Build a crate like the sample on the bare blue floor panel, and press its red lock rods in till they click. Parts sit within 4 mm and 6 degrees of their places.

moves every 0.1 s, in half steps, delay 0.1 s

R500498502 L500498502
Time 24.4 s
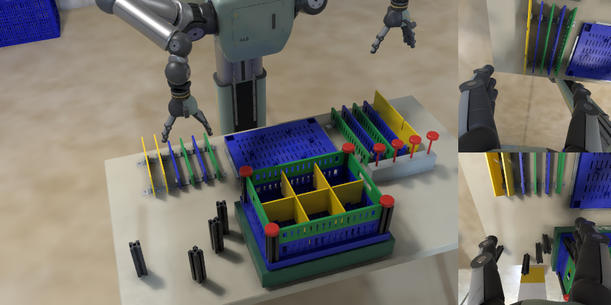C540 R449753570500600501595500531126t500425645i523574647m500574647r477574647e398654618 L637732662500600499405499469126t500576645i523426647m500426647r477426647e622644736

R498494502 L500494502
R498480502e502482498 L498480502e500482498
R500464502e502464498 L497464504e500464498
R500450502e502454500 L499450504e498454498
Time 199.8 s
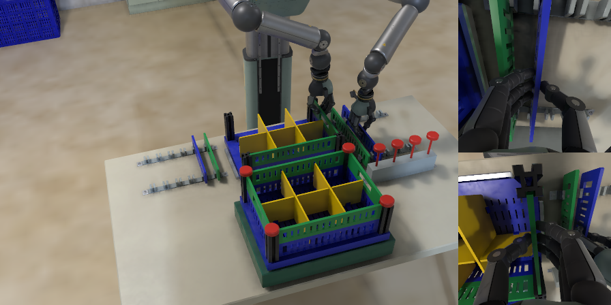C540 R572795651506600502596493526002t500489644i523508646m500508646r477508646e502687644 L614816645499600500596500527006t500517645i523492647m500493647r477492647e657699686

Lt500477489i500514494m500511494r500509494
Lt500469483i500517492m500516492r500514492
Lt500472484m500516492
Li500517492m500517492
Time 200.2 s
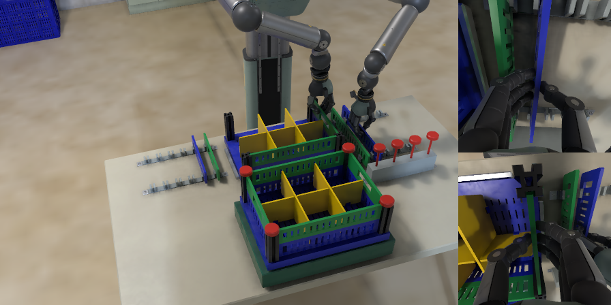C540 R572795651506600502596493526002t500489644i523508646m500508646r477508646e502687644 L614816645499600500596501527002t500513644i523494646m500494646r477494646e657699686

Lr500515493
Rt500521490i500488495m500487494r500485494
Rt500507497i500496498m500496498r500495498
R498498502t500499500i500501500m500501500r500501500
R498496502
Rm500501500r500501500
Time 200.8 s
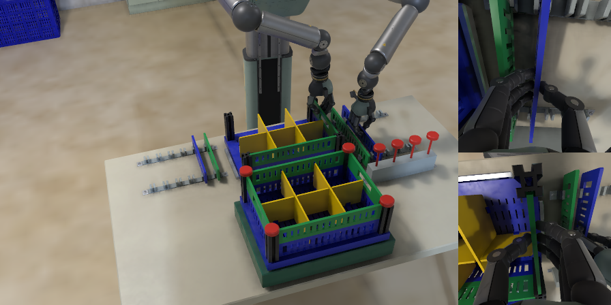C540 R572795651506600502596493526005t500487645i523510647m500510647r477510647e502687644 L614816645499600500596501527002t500513644i523494646m500494646r477494646e657699686

R500496502t500500499i500501500
R497490504t500498500i500503500m500503500r500502500 L500494502
R495468503t500493499i500508499m500507499r500508499 L500474502e501484496
R488446500t500489500i500510500m500509500r500511499 L500450502e506468499
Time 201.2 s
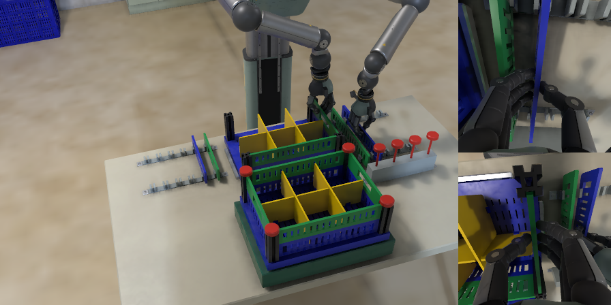C540 R572793651506600502596494526008t500486645i523512647m500512647r477512647e502686644 L614815645499600500596501528002t500513644i523494646m500494646r477494646e657698686

R456438493t500492500m500508500r500508500 L500422502e515460509
R417444488500498500500 L495402503500500498500e516454511
R387466482 L487386504500504498500e513448509
R372488479500500502500 L475378505500510498500e506444501
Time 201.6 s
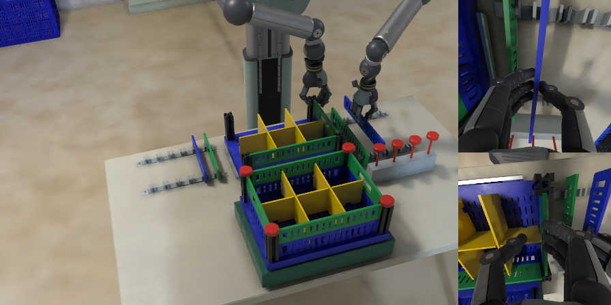C540 R563782650506600502596494526025t500478645i523520647m500520646r477520646e492679641 L614801645499600500596501528002t500513644i523494647m500494646r477493646e660691688

R370502478499500504500 L449388508502522500500t500474486i500518491m500517491e491442486
R370504476 L426404514504536501500e467424461
R372504477 L403434517504548501500e445428440
R370504478500500502500 L388462521504556499500e430458429
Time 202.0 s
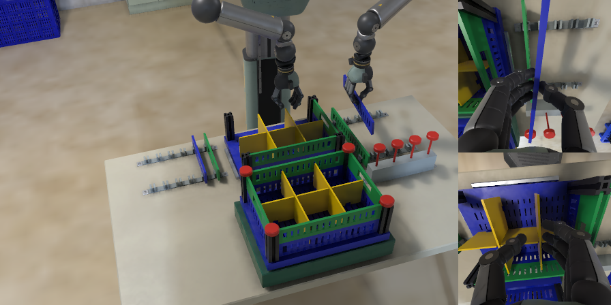C540 R535781644505600502596495526026t500477645i523521647m500521647r477521647e466675639 L604777646499600500599501511002t500513644i523494647m500494646r477493646e658676685

R372502479499500504500 L380480521502560500500e421480427
R370504478 L375492522502560502500e412490428
R372504477 L378494521504560503500e405494432
R372504479499500504500 L377494523504562503500e402498438
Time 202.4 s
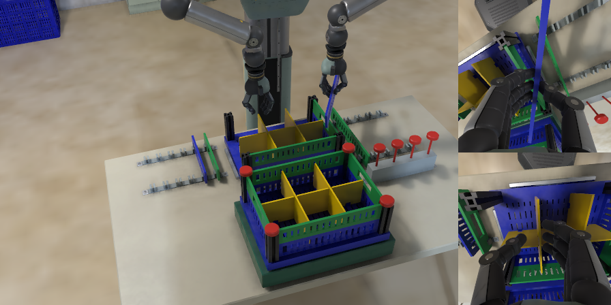C540 R507782639503600502596496527026t500477645i523521647m500521647r477521647e441673646 L578772650499600502595501468002t500513644i523494647m500494646r477493646e642670670

R374504479 L380496521503560505500e398498447
R374504477e410516562 L380496521503560505500
R372506477499500504500e416524565 L380496521501560504500
R374514479e433522560 L382496521501558504500
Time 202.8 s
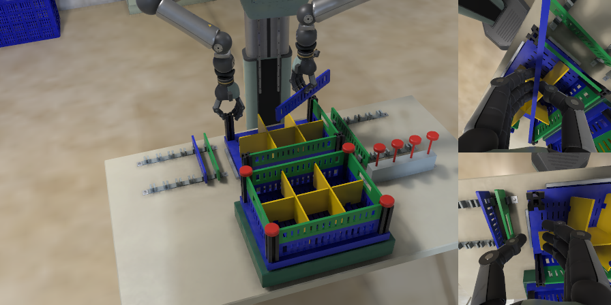C540 R479784634502600502596497527026t500477645i523521647m500521647r477521647e419674659 L551771655498600505570505428002t500513644i523494647m500494646r477493646e618669658

R386538479e447532551 L392502519501554504500
R403564483e469542533 L409510517501548504500
R433582489499498504500 L443522511501532504500
R460588494 L472528507499516504500
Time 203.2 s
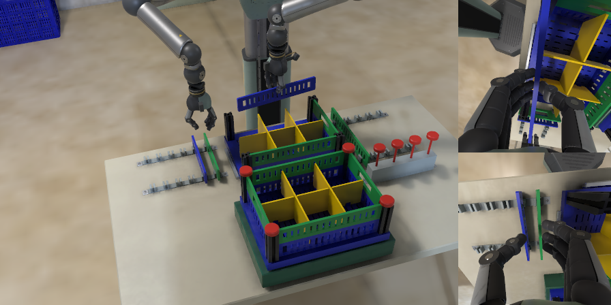C540 R451795629501600502596499527026t500477645i523521647m500521647r477521647e406683670 L524772659498600507532508405002t500513644i523494647m500494646r477493646e592671653

R484572497498500502500e507546495 L493518503500506502500
R496552501e507540495
R499526504 L501498504
Lt500475486i500518490r500514493
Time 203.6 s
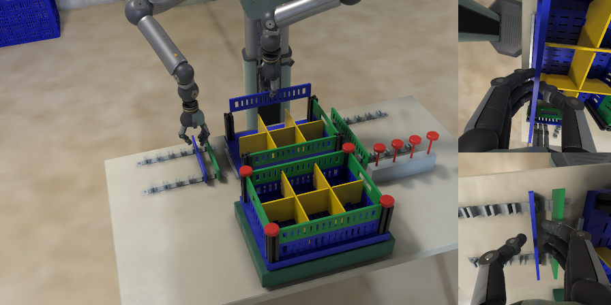C540 R448809628500600502596500527026t500477645i523521647m500521647r477521647e408690669 L522776659497600508527508404002t500513644i523494647m500494646r477493646e591672653

hold
hold
hold
hold
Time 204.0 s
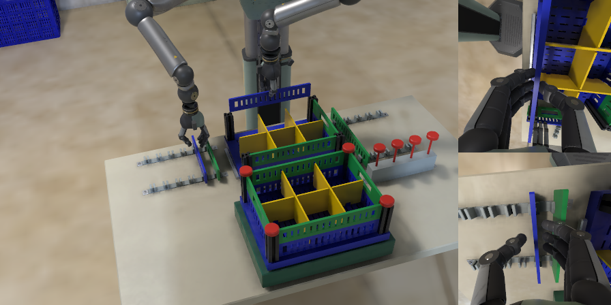C540 R447810628500600501596500527026t500477645i523521647m500521647r477521647e407690670 L522776660498600507528508404002t500513644i523494646m500494646r477493646e591672653

R506496501 L505498503
R508496502 L507498504
hold
hold
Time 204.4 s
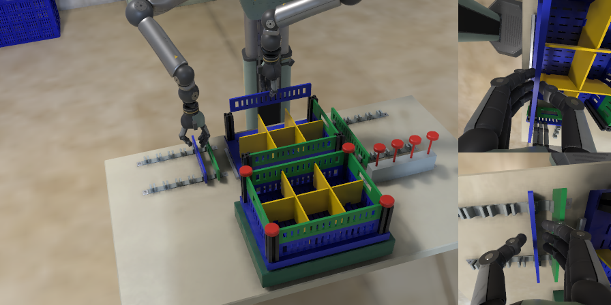C540 R448809628500600501596500527026t500477645i523521647m500521647r477521647e408690669 L523776660497600507528508404002t500513644i523494646m500494646r477493646e591672653

hold
L502502502
L502504502500498502500
L501506504
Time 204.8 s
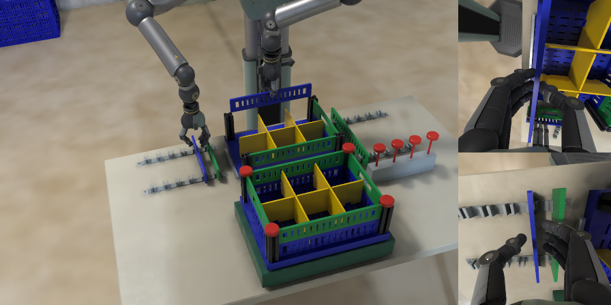C540 R448809628500600501596500527026t500477645i523521647m500521647r477521647e408690669 L523777660497600507528508404002t500513644i523494646m500494646r477493646e591673653

L501508504
L502508502
L502508502
L502508502
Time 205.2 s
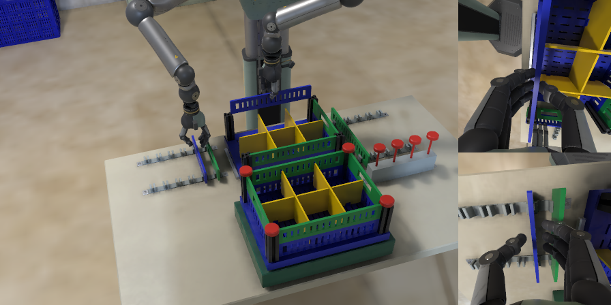C540 R448809628500600501596500527026t500477645i523521647m500521647r477521647e408690669 L523779660497600507528508404002t500513644i523494646m500494646r477493646e591674653

L502506502
L502506502
L502508502
hold
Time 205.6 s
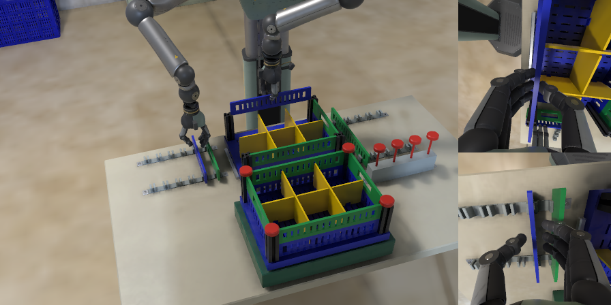C540 R448809628500600501596500527026t500477645i523521647m500521647r477521647e408690669 L523781660497600507528508404002t500513644i523494646m500494646r477493646e591676653

L502500502
hold
Lt500475487i500519490m500518491
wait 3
L501498504
hold
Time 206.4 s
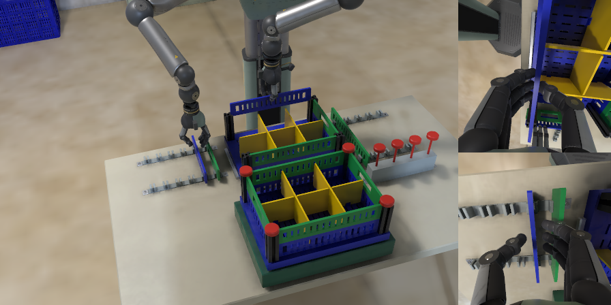C540 R448809628500600501596500527026t500477645i523521647m500521647r477521647e408690669 L523781660497600507528508404002t500513644i523494646m500494646r477493646e591676653

hold
hold
R501510504500500502500t500503500i500496500m500497500r500496500 L500516502
R501522504t500504500i500495500m500495500r500495500 L499536504
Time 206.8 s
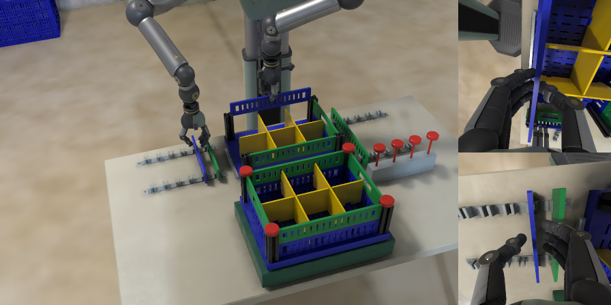C540 R448810628500600501596500527025t500477645i523520647m500521646r477520647e408691669 L522783660497600507528508404002t500513644i523494646m500494646r477493646e590677653

R501528504i500495500r500495500 L499548504
R500524502t500504500i500495500m500495500r500495500 L500548502500500502500
R500514502t500504500i500495500m500495500r500495500 L502550502
Rt500504500i500495500m500495500r500495500 L502550502
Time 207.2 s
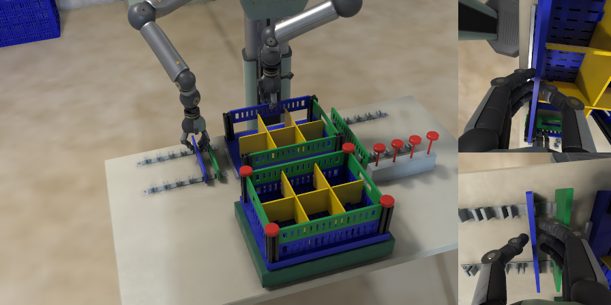C540 R448816628499600501596500527015t500482645i523514647m500515647r477514647e410693668 L522794660496600507529508405002t500513644i523494646m500494646r477493646e589685652

Rt500504500i500495500m500495500r500495500 L501548504e487530502
Rt500504500i500495500m500495500r500495500 L501548504e483530503
Rt500504500i500494500m500495500r500495500 L500544502e485530503
Rt500504501i500494500m500495500r500494500 L500538502
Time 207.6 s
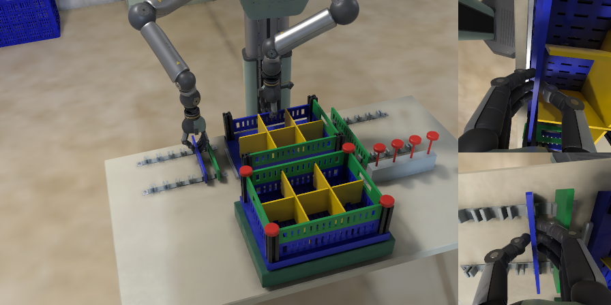C540 R448816628499600501596500527006t500485645i523509647m500509647r477509647e410693668 L522805660497600507529508404002t500513644i523494646m500494646r477493646e586691653

Rt500500501i500499499m500497500r500499499 L500528502
Rt500511495i500494497m500495497r500494497 L498518502
Rt500523487i500489494m500489494r500489494 L497508504
Rt500530481i500484492m500485492r500484492
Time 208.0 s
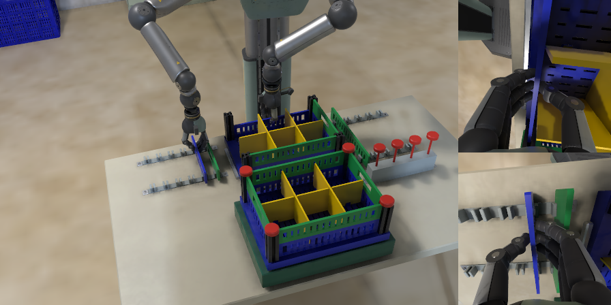C540 R448816628499600501596501527004t500486645i523508647m500508647r477508647e410693668 L523809660497600507529508404002t500513644i523494646m500494646r477493646e586695653

hold
Rt500528483i500483492r500484492
Rm500484492
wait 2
R498498502
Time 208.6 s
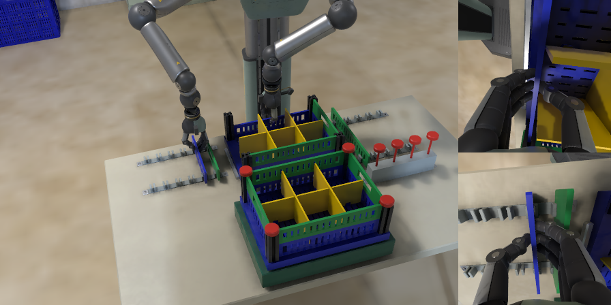C540 R448816628499600501596500527002t500488644i523507646m500507646r477507646e410693668 L523809660497600507529508404002t500513644i523495646m500494646r477493646e586695653

Li500519489
hold
hold
R500478502 Lt500487495i500510495m500509496r500507497
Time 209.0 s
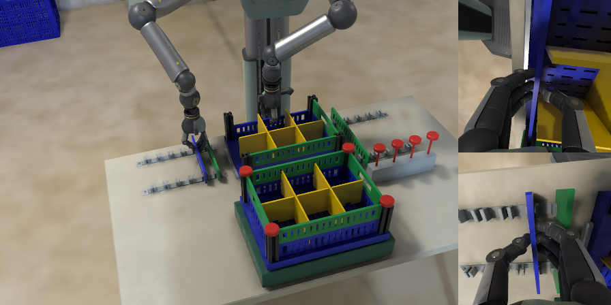C540 R448816628500600501596500527002t500488644i523507646m500507646r477507646e409693668 L523809660497600507529508404002t500513644i523495646m500494646r477493646e586695653

R502456502 L497498504t500499500i500500501m500501500r500501500
R506432501 L497496504t500501500i500499500m500499500r500499500
R512414502 L500496502
R526402503500500500500 L500494502t500500499i500499499m500499499r500499499
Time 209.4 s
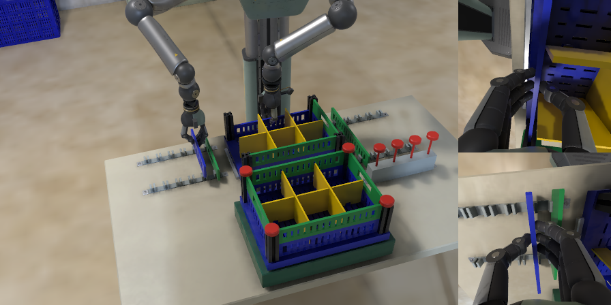C540 R449802628499600501596500527002t500488644i523507646m500507646r477507646e406688671 L522809660496600507529508404006t500516644i523493647m500492647r477492647e586694653

R544396505500500498500e498458498 L502488502t500500499
R562402504501500496500e511460486 L504468503t500504500i500495500m500495500r500495500e500494498
R578414505501500496500e524468472 L507442504500498500500t500510500i500488500m500488500r500489500e513462494
R593432506501500496500e534476462 L520414502500490500500t500515500i500485500m500485500r500486500e528436493
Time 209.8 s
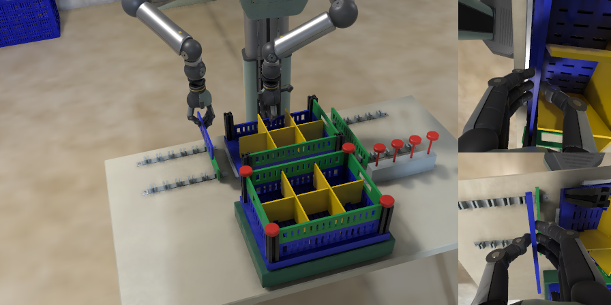C540 R461782629502600501596498527001t500488644i523507646m500507646r477507646e407679669 L522802660496600507529508405014t500519644i523488646m500488646r477488646e588690653

R599444505501500494500e541478457 L535394501498482500500t500514500i500484500m500485500r500485500
R595458505 L561402502498466498500t500508500
R581472504501500496500 L587426503499448496500
R556498505 L601462504501440496500t500500501
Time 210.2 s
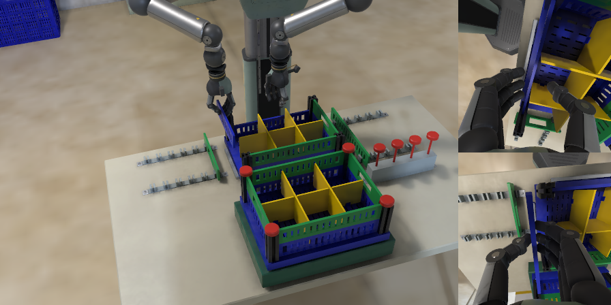C540 R481773629505600502596495527001t500488644i523507646m500507646r477507646e416676660 L535783660496600505552506415040t500531644i523473646m500474646r477473646e603677654

R530516502500500498500 L604490502501438496500t500498500m500499500
R512514502 L604502502499436496500
L604504502499436496500t500498500
L604506502499438496500e593504543
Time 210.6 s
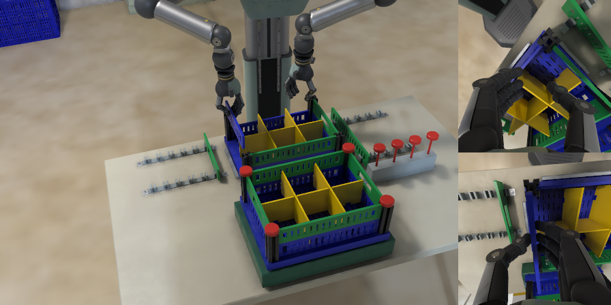C540 R485776629506600502596494527001t500488644i523507646m500507646r477507646e419677658 L558782660497600503586504449039t500530645i523473646m500473646r477473646e626678660

Re502498498 L606506503499438496500e590500548
R502498502 L604506502498438498500e591504557
L602514502498438498500e584508559
L599542503498440498500e574526559
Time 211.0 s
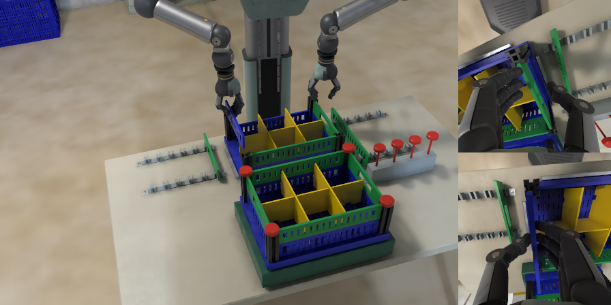C540 R485776629506600502596494527001t500488644i523507646m500507646r477507646e419677658 L578784660498600502599502488039t500529645i523472646m500473646r477473646e641678669

L589566501498444498500e559538552
L565584503498460498500
L538592501498476500500
L518578502498490500500
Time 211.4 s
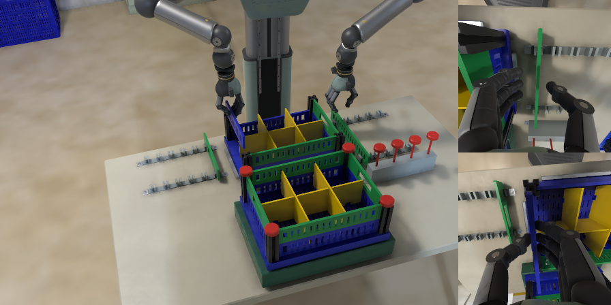C540 R485776629506600502596494527001t500488644i523507646m500507646r477507646e419677658 L596802659499600501597501526039t500529645i523472646m500473646r477473646e654689681

L506554501498496500500
L498526502
hold
L500498502
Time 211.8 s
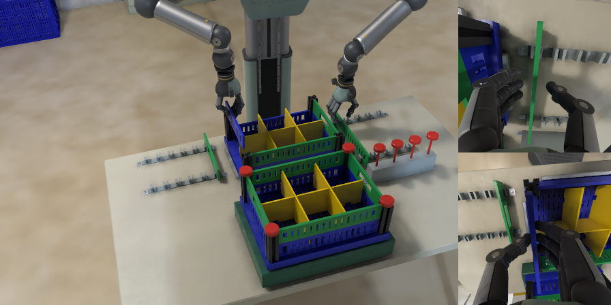C540 R485776629506600502596494527001t500488644i523507646m500507646r477507646e419677658 L597809659499600500596501527039t500529645i523472646m500473646r477473646e654694681

hold
hold
hold
L498498502
hold
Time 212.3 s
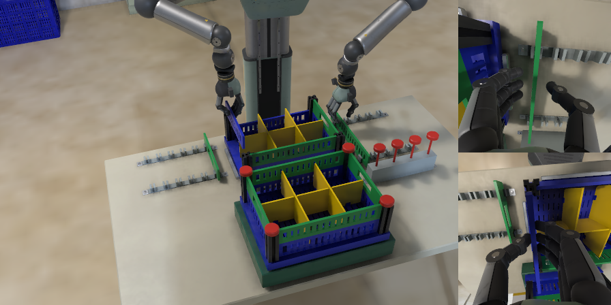C540 R485776629506600502596494527001t500488644i523507646m500507646r477507646e419677658 L597809659499600500596501527039t500529645i523472646m500473646r477473646e654694681

L498498502
hold
hold
hold
R506500501500502498500 L506504479t500497500i500503500m500503500r500503500
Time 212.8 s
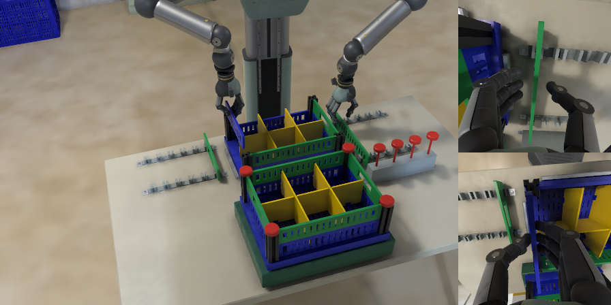C540 R485776629506600502596494527001t500488644i523507646m500507646r477507646e419677658 L596809659499600500596501527039t500529645i523472646m500473646r477473646e654694681

R511504498501504496500 L513508454t500496500i500504500m500505500r500504500e485498485
R509502498 L519512434502500500500t500496500i500504500e478496477
R504500501 L521516427t500496500i500504500m500505500r500504500
L518524442500500498500t500496500i500504500m500505500r500504500
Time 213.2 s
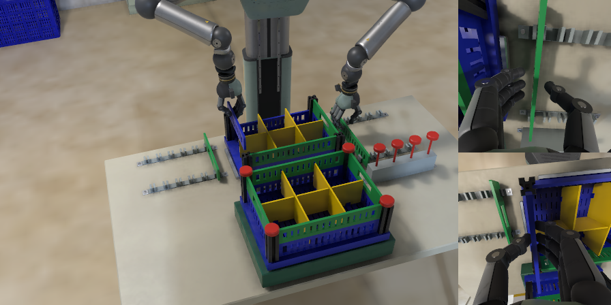C540 R486776629507600503596492525001t500488644i523507646m500507646r477507646e420678658 L600812646499600501596501527030t500525645i523477646m500478646r477477646e650694677

L509526467t500496500i500504500
L505516487t500496500i500504500m500505500r500504500
Lt500496500i500504500m500505500r500504500
Lt500496500i500504500
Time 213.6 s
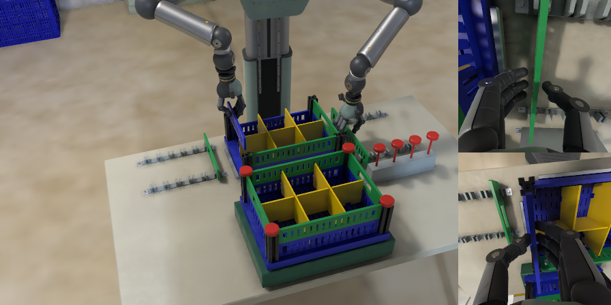C540 R486776629507600502596492525001t500488644i523507646m500507646r477507646e419678658 L601816641500600501596500527020t500521645i523481646m500483646r477481646e647696675

Lt500496500i500504500m500505500r500504500
Lt500496500i500504500m500505500r500504500
Lt500496500i500504500m500505500
L500498502t500496500i500504500m500505500r500504500
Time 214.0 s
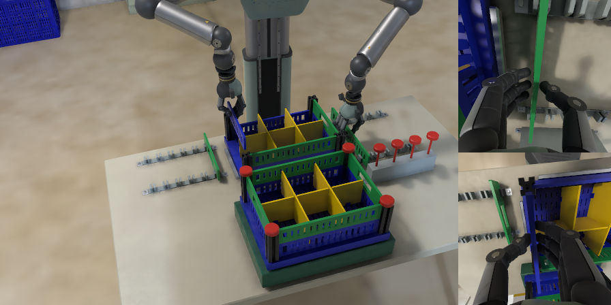C540 R486776629507600502596492525001t500488644i523507646m500507646r477507646e420678658 L601816641500600501596500527012t500517645i523485646m500488647r477485646e647696675

Lt500496500i500504500m500505500r500504500
Lt500496500i500504500m500505500
Lt500501500i500504500m500500499r500504500
Li500504500m500500499r500504500
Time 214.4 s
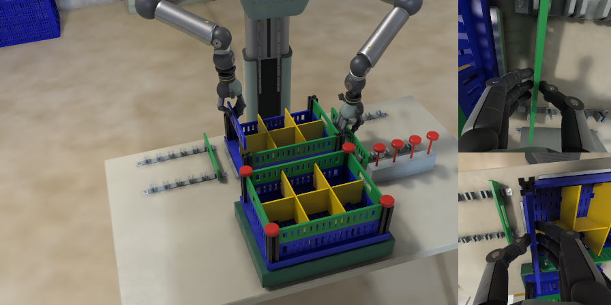C540 R486776629507600502596492525001t500488644i523507646m500507646r477507646e420678658 L601816641500600501596500527006t500514645i523490646m500491647r477489646e647696675

Li500504500r500504500
Li500505500r500504500
Li500499500r500504500
Lt500494498i500503499m500502499r500502499
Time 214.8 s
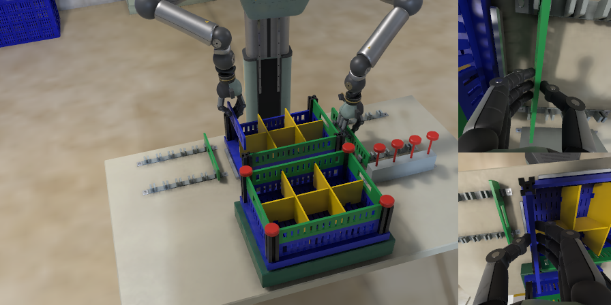C540 R486776629507600502596492525001t500488644i523507646m500507646r477507646e420678658 L601816641500600501596500527008t500516645i523493647m500491646r477493647e647696675

Lt500483493i500508496m500508497r500507497
Lt500473486i500515493m500514494r500512494
Lt500472484i500516492m500514493r500515492
R500500502500498500500 Li500517492m500515493r500516492
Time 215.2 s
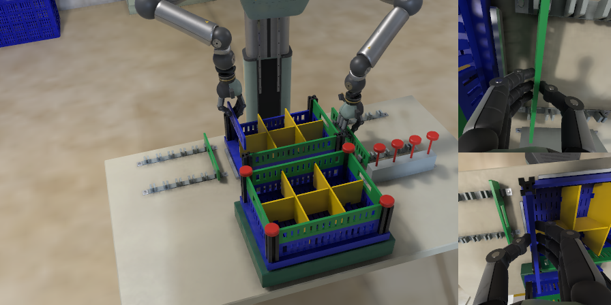C540 R486776629507600502596492525001t500488644i523507646m500507646r477507646e420678658 L601816641500600501596500527003t500513644i523493646m500493646r477493646e647696675

R502506502502498500500
R502508500502498500500
R502508500
R502508502
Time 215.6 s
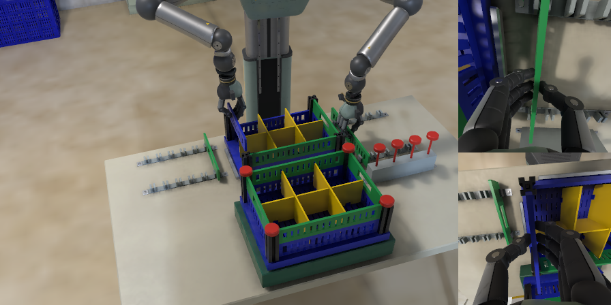C540 R487778628507600504596492526001t500488644i523507646m500507646r477507646e420678657 L601816641500600501596500527002t500513644i523493646m500493645r477493646e647696675

R500510502
R500510502
R499510504
R501506504
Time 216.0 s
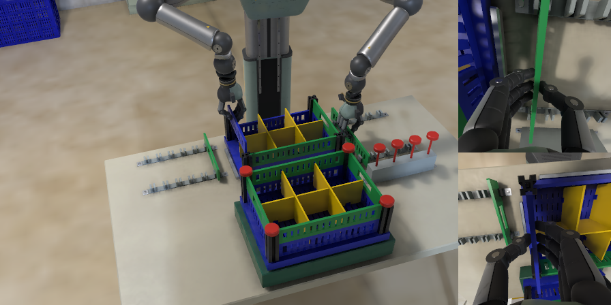C540 R487781628507600504596492526001t500488644i523507646m500507646r477507646e421680657 L601816641500600501596500527002t500513644i523493646m500493645r477493646e647696675

hold
hold
hold
R498516502
R498536502500500502500
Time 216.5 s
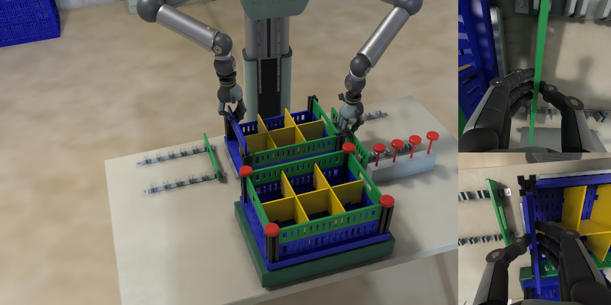C540 R487781629507600504596492526001t500488644i523507646m500507646r477507646e421680656 L601816641500600501596500527002t500513644i523493646m500493645r477493646e647696675

R498548502
R500550502
R500550502
R500550502498500500500e514522493
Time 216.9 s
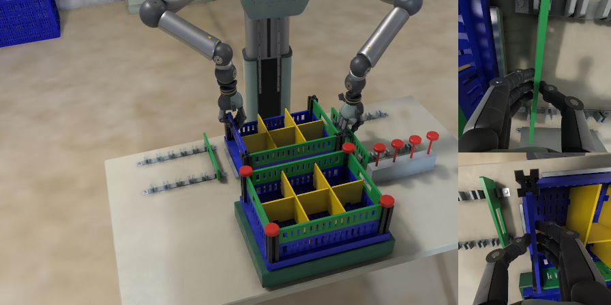C540 R486792628506600504596493526001t500488644i523507646m500507646r477507646e423687655 L601816641500600501596500527002t500513644i523493646m500493645r477493646e647696675

R500550502
R499548504
R499544504
R498536502
